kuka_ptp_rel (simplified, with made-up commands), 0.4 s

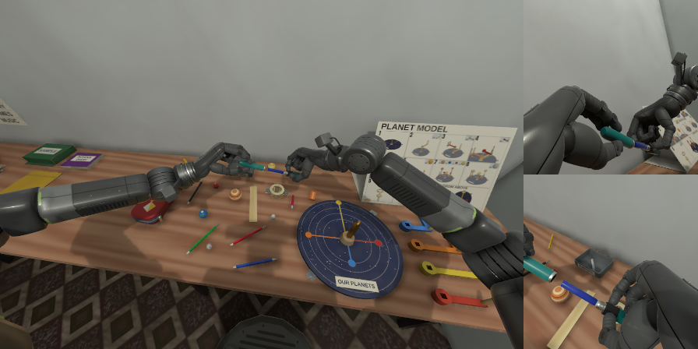R joints 71 35 -59 101 70 -57 50, 533 -4 169, -17 57 -81, 94 33 3, 4, tips 17 33 107, 18 59 109, 7 45 63, -10 43 56, -21 42 51. L joints 88 67 -101 112 57 26 47, 497 117 231, 25 -87 -42, -56 23 -80, 7, tips 14 -35 125, 23 -58 125, 6 -57 125, -10 -43 56, -22 -42 51. Torso joints 215. Head 9 38. Camera 138 14 555, 70 12 -70, 15 -99 -2

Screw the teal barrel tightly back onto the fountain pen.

R: GRIP(0.0)
R: SET_thumb({thumb_x -0.4, thumb_y 0.0, thumb_z 1.0})
R: SET_index({index_x 0.1, index_y -0.3, index_z -1.2})
L: GRIP(0.0)
